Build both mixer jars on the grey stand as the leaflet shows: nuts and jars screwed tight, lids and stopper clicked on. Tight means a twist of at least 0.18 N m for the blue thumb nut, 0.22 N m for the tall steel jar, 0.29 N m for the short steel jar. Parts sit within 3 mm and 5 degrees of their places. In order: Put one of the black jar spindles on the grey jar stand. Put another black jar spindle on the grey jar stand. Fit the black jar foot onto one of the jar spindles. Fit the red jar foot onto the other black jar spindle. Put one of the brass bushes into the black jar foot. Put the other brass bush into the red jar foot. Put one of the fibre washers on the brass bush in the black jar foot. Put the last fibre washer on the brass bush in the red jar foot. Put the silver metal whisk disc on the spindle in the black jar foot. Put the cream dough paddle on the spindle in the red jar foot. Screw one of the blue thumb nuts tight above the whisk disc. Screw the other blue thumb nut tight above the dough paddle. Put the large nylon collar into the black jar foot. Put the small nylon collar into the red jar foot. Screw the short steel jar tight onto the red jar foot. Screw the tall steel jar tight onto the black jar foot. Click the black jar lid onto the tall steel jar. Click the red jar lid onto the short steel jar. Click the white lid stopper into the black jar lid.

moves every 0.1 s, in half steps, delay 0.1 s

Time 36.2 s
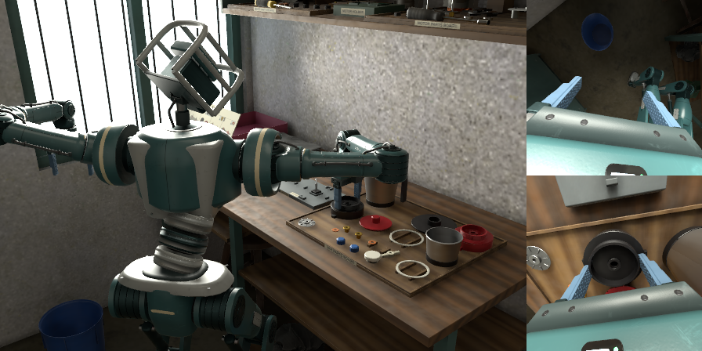C522 R565681640501600500577500564083e579619567 L339654654500600500600500495110e322591582

R489454517
R479440535
R465446557e502478567
R452458572e499474585
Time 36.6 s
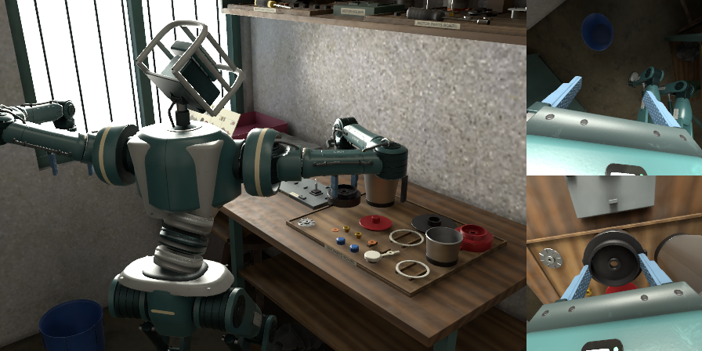C522 R561670647501600500577500564083e580617575 L339654654500600500600500495110e322590582

R447462578e492472597
R449462580
R448464581
R446466580
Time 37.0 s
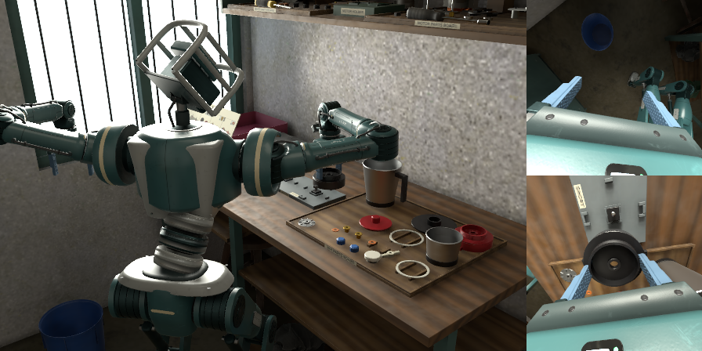C522 R549662665501600500577500564083e577611596 L339654654500600500600500495110e322591582

R446470583
R445474584
R445484584
R445490584
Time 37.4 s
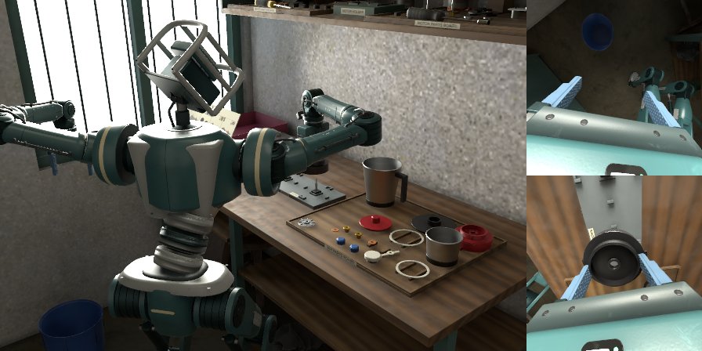C522 R537657683500600499577500564083e568608615 L339654654500600500600500495110e322591582

R445502584
R445514584
R448530581
R451546577
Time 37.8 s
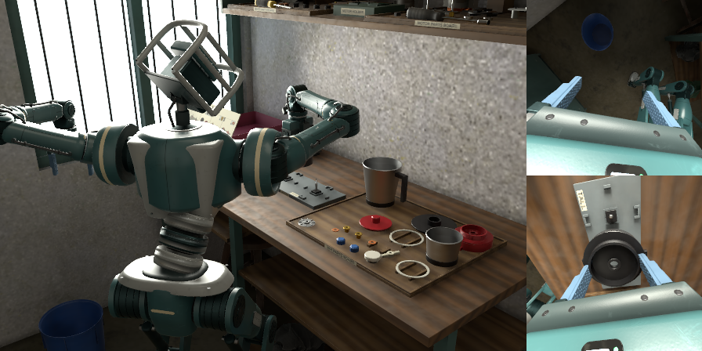C522 R525660701500600499577500564083e554608632 L339654654500600500600500495110e322591582

R461562562
R471572547
R484566528
R494552513
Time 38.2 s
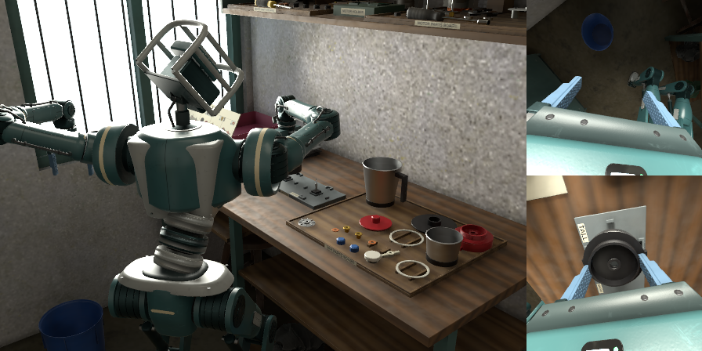C522 R519673711501600500577500564083e544615641 L339654654500600500600500495110e322591582

R500530503
hold
hold
hold
hold
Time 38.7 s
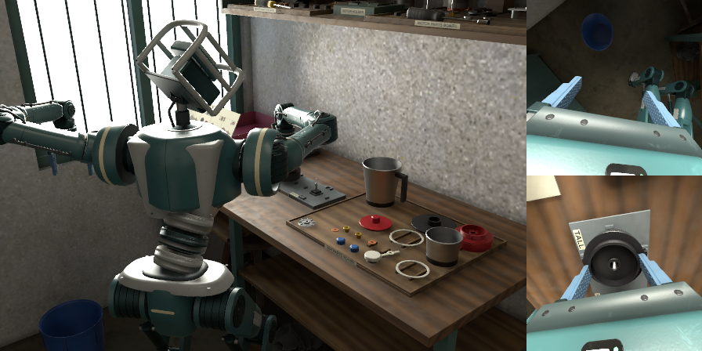C522 R519677712501600500577499564083e544617642 L339654654500600500600500495110e322591582

R501500498
R501502498500502500500e501494498
R500504500
R500504500
R500504500
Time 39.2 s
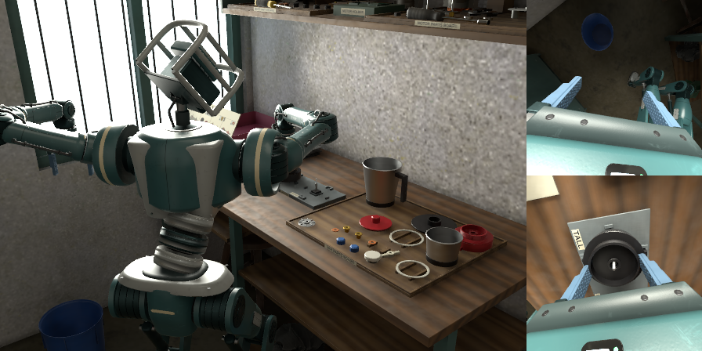C522 R519678712501600500577499564083e544617642 L339654654500600500600500495110e322591582

R500506500
R500506500
R500506500
R500506500
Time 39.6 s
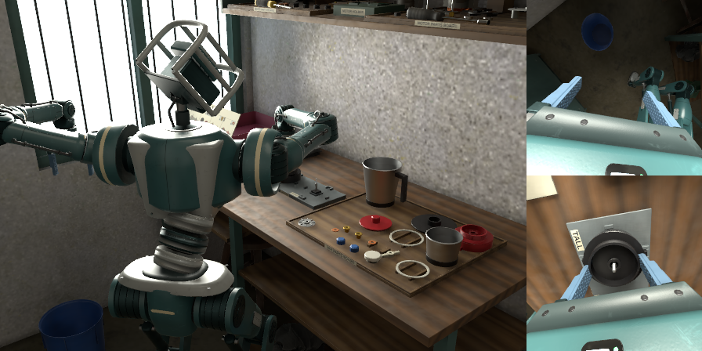C522 R519679712501600500577499564083e544617642 L339654654500600500600500495110e322591582

R500506500
R500504500
R500502500
R500502500
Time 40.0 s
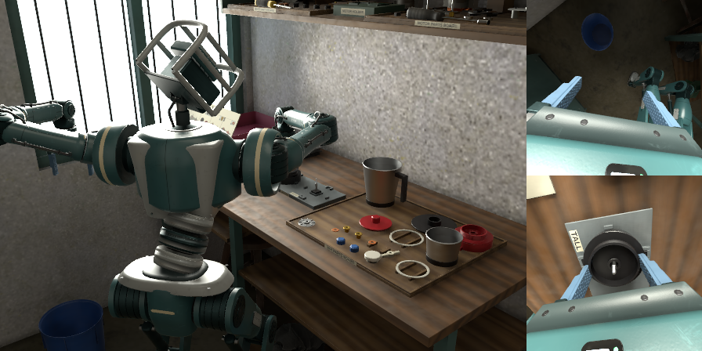C522 R519680712501600500577499564083e544618642 L339654654500600500600500495110e322591582

hold
hold
R500502500500500500511
hold
R500500500
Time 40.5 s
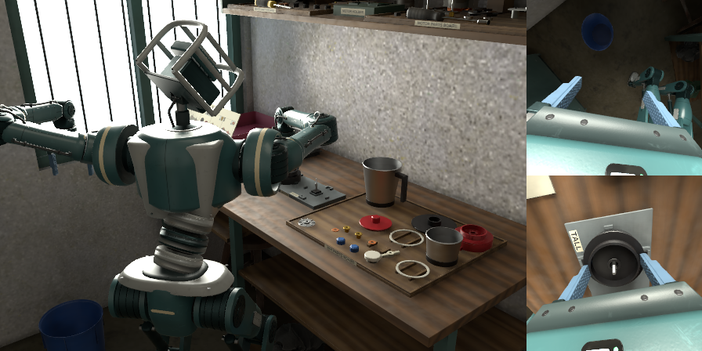C522 R519681712501600500577499564094e544618642 L339654654500600500600500495110e322591582

hold
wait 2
R500488500
R503472497500500500496
R517454483
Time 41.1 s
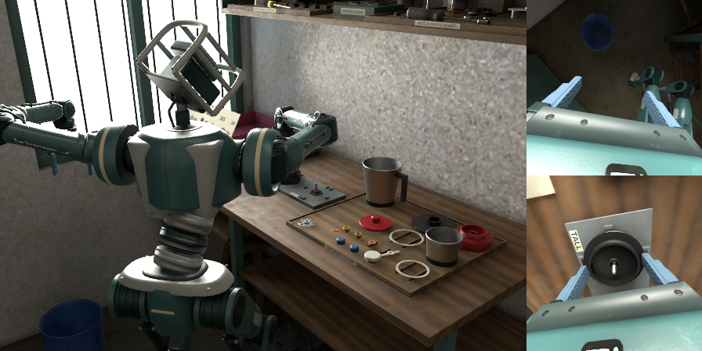C522 R519679712501600500577499564094e544617641 L339654654500600500600500495110e322591582

R534444466500498500500
R555448447
R568458434
R574466427
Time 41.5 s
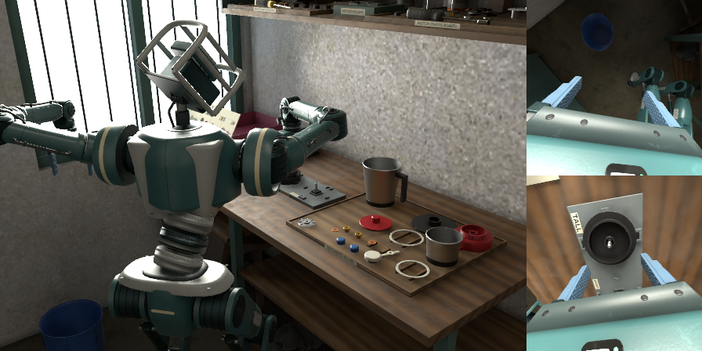C522 R528668703501600500577499564090e556611631 L338654654500600500600500495110e322591582

R576466425497498500500
R576466425
R574466427500498500500
R574468427500498500500
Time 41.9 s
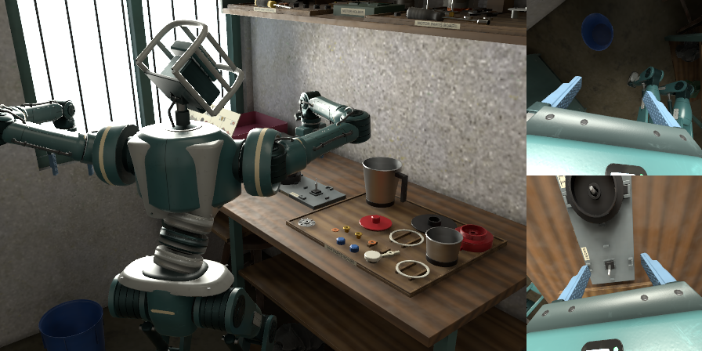C522 R544661687501600500576499565090e569609614 L338654654500600500600500495110e322591582

R574468427e537492419
R574466427497498500500
R574468424
R576474425500498500500
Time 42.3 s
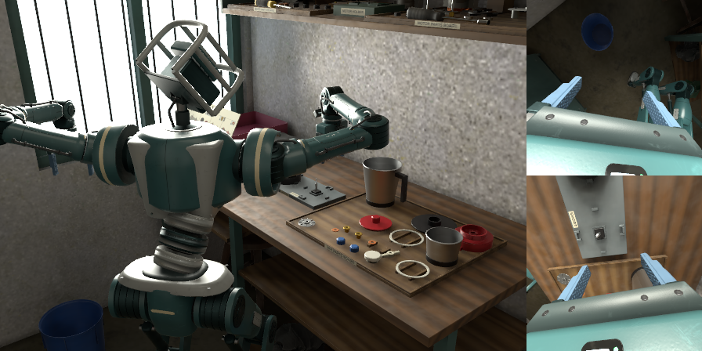C522 R560653671501600500575500566090e576609596 L338654654500600500600500495110e322591582

R576478425500498500500
R576482425
R579488425498498499500
R580494423
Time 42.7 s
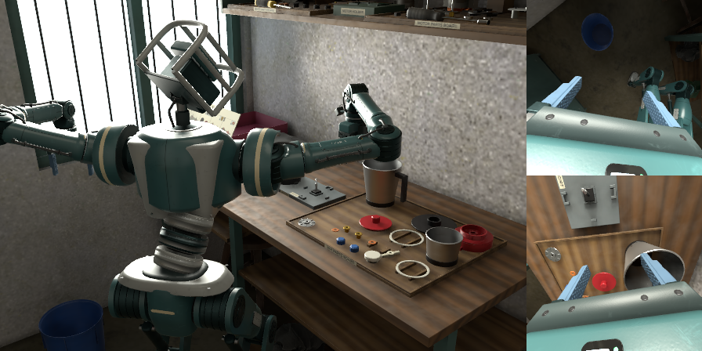C522 R576649654500600500574500567090e579612580 L339654654500600500600500495110e322591582

R577500424500498500500
R577506424
R577510424
R577516426498498499500
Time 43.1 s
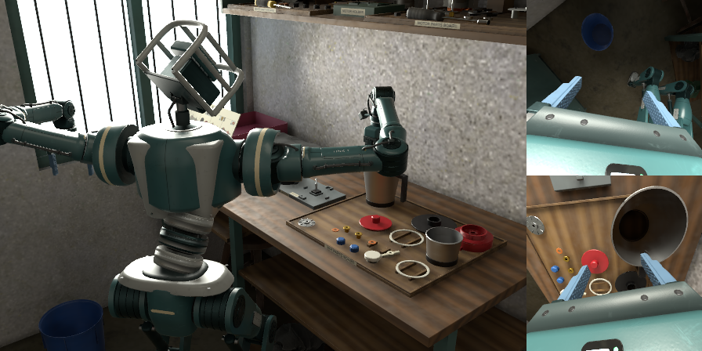C522 R593649637500600500573500568090e579617566 L339654654500600500600500495110e322591582

R577522426
R576528425
R574530427500498500500
R576530428
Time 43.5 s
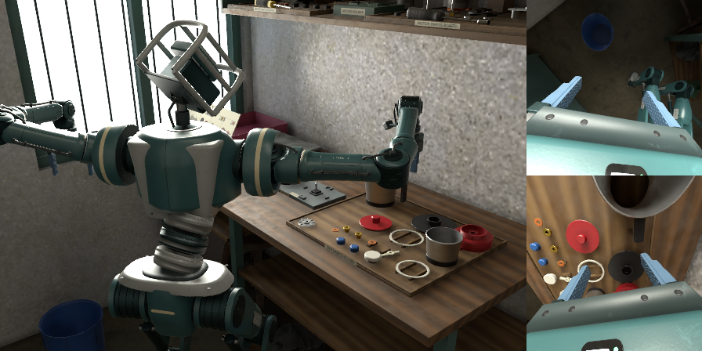C522 R610654621500600500573500569090e577620556 L339654654500600500600500495110e322591582

R576532428e491514477
R574532427e493512484
R574532427500498500500e496510492
R576532428
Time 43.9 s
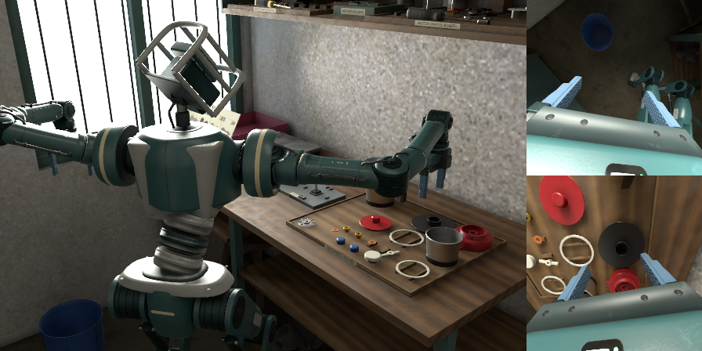C522 R624660607500600499572500569090e576622552 L339654654500600500600500495110e322591581

R576532428
R572534430500498497500
R565538437
R549542455
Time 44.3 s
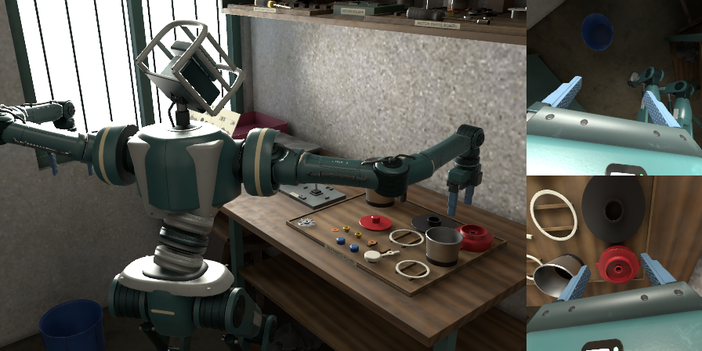C522 R640667591499600500571501571090e576622553 L339654654500600500600500495110e322591582

R528540476
R513526490
hold
hold
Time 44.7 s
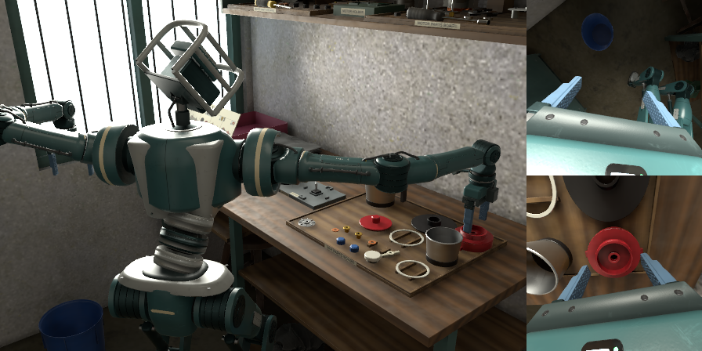C522 R647675584500600499571500571090e577621556 L339654654500600500600500495110e322591582

hold
R500506500500512500500
R499512502500524500500
R497514500499530502500
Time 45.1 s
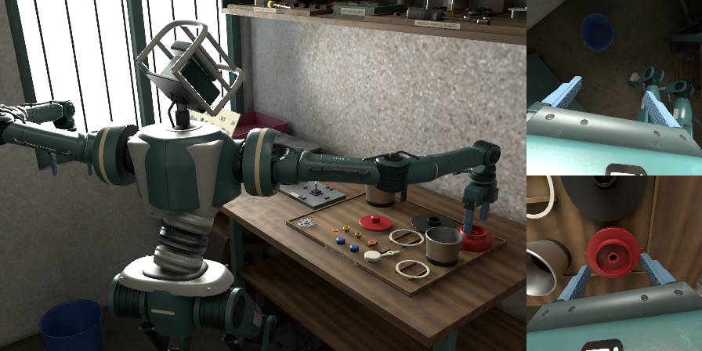C522 R647676584500600499575500566090e577621556 L339654654500600500600500495110e322591582

R497516500499530502500
R499520502500518500500
R500524500
R500518497
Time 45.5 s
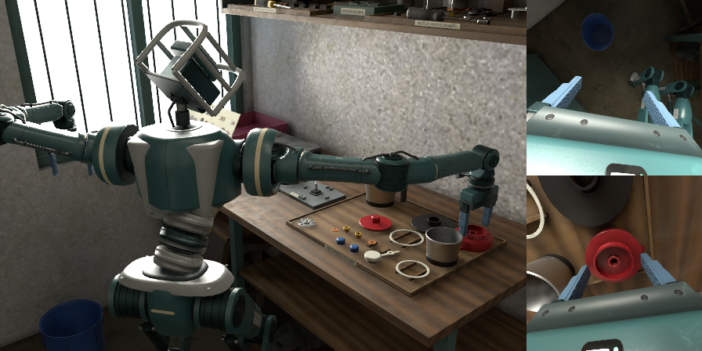C522 R646680584500600499585501553090e577621556 L339654654500600500600500495110e322591582

R500508500
hold
hold
R500500500500500500460
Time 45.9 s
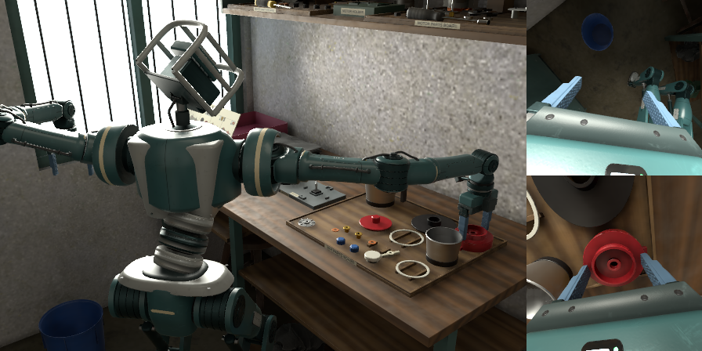C522 R646682584500600499585500553090e577621556 L339654654500600500600500495110e322591582

R500500500500502500460
R500500500500500500460
R500500500500500500460
R500500500500500500490
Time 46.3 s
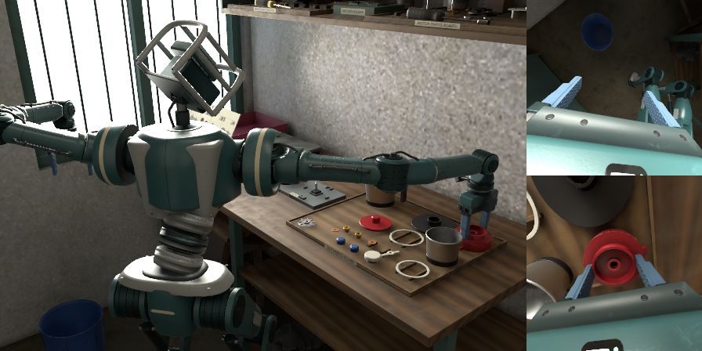C522 R646682584500600499585500553071e577621556 L339654654500600500600500495110e322591582

R500500500500500500490
R500500500500500500490
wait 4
R500496500 L500496500
R500486500e500490500 L500486500e500486500
R500472500e500474500 L500472500e500470500
R500458500e500460500 L500460500e500460500
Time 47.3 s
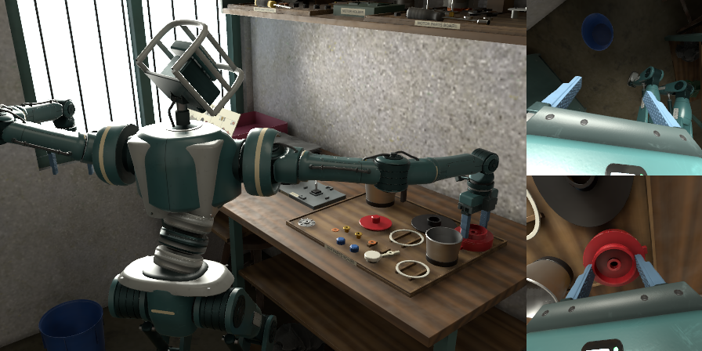C522 R646680584500600499585500553071e577618556 L339652654500600500600500495110e322588581

R500448500e500456500 L500450500e501456498
R499448502e500458500 L500450500e501458498
R500456500e500460500 L500458500e500460500
R500460500e500460500 L500462500e500460500
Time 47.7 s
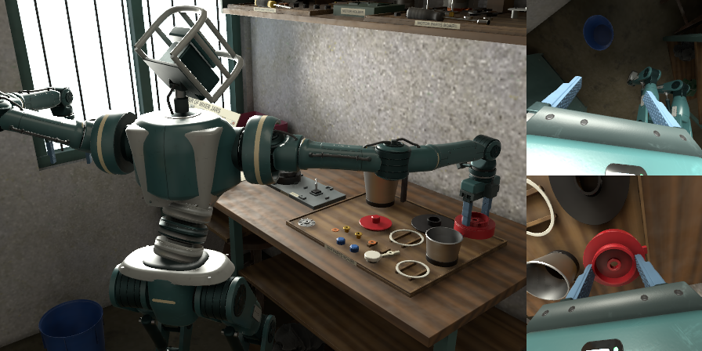C522 R646669584500600499585500553071e577609556 L339641654500600500600500495110e322578581

R500460500e500460500 L500460500e500460500
R500460500e500460500 L500460500e500460500
R500460500e500460500 L500460500e500460500
R500460500e500460500 L500462500e500460500
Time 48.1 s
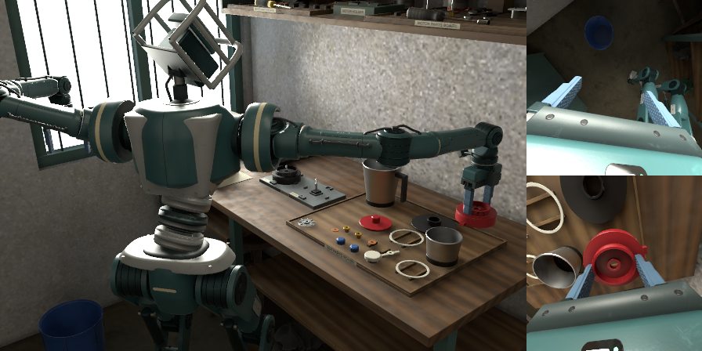C522 R646660584500600499585500553071e577601556 L339633654500600500600500495110e322570581

R500462500e500462500 L500464500e500462500
R500464500e500462500 L500464500e500464500
R500468500e500464500 L500468500e499464502
R499478502e500466503 L500478500e499466502
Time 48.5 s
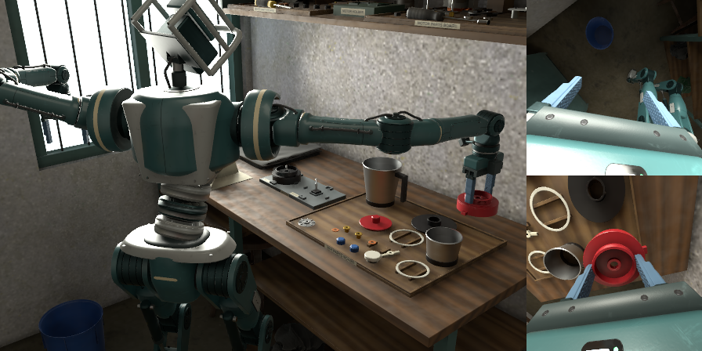C522 R646652584500600499585500553071e577592556 L339625654500600500600500495110e322562581

hold
R500498500
hold
hold
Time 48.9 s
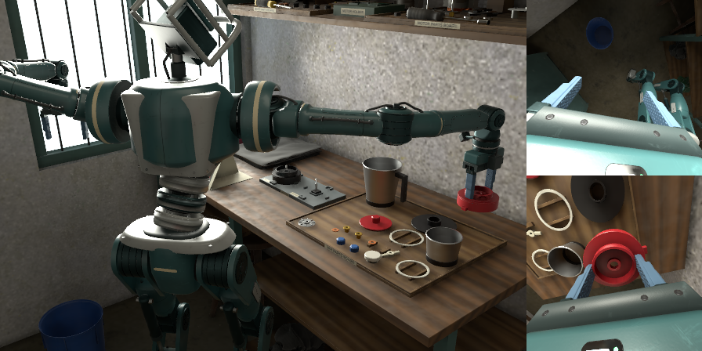C522 R646651584500600499585500553071e577590556 L339623654500600500600500494110e322559582

hold
R482494516
R458492535
R439490551
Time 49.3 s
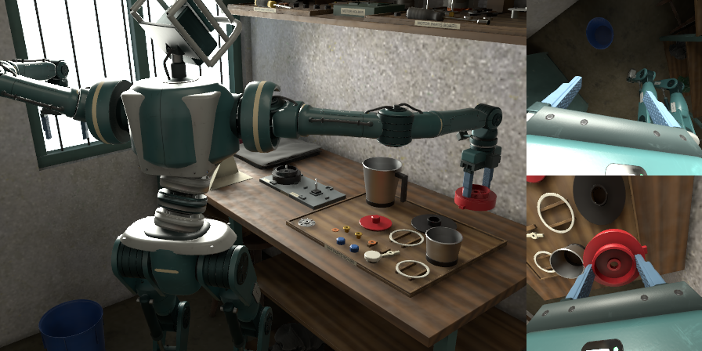C522 R642650588500600499585500553071e576591553 L339623654500600500600500495110e322559582

R427488562
R422486568
R420486571e495506491
R420486571e500504500
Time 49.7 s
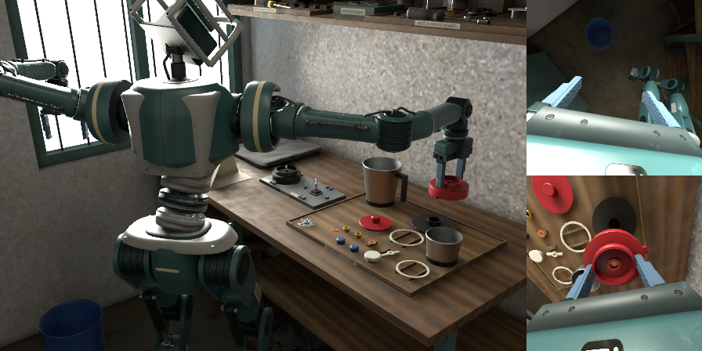C522 R626647602501600499585500553071e574592548 L339623654500600500600500495110e322559582

R420486571e502502507
R420488571
R420488571
R420486571
